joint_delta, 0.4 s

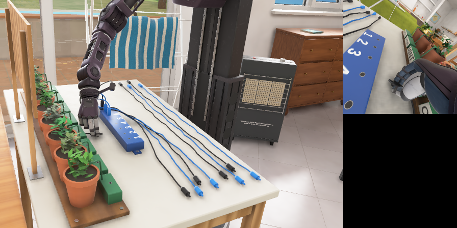R joints 41 15 -81 47 95 -21 -44, 486 3 12, -6 12 -99, 61 79 6, 8, tips 14 29 104, 20 50 105, 6 50 105, -8 34 50, -18 34 45. Torso joints 841. Base. Camera 1025 857 536, -66 -63 -40, -72 69 9

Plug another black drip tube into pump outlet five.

R546555426627365517724492t500505499i499497499m499497499r499501498l500501499 B500500500
